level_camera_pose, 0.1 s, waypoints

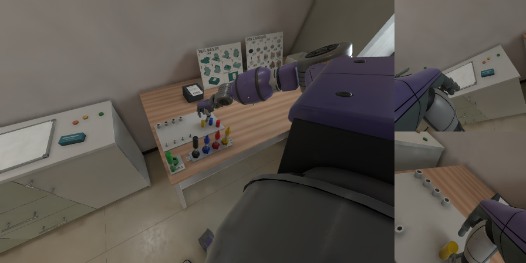R 34 511 527, 0 100 -1, -67 0 74, 20, tips 15 22 124, 15 72 125, 6 43 74, -10 40 66. L -469 134 18, 0 100 0, 71 0 -71, 96, tips 15 12 123, 21 -106 124, 4 -106 125, -13 -107 122. Base. Head -45 50. Camera 579, 0 77 64, 100 0 0
R508628382500600499433500574020t500500500i500500500m500500500r500500500 L383533255500600500571500429096t500500500i500500500m500500500r500500500 B500500500 E500500

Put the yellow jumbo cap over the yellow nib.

R508628382500600500433500574021t500501500r500500499 L383533254500600500571500429096 E501500
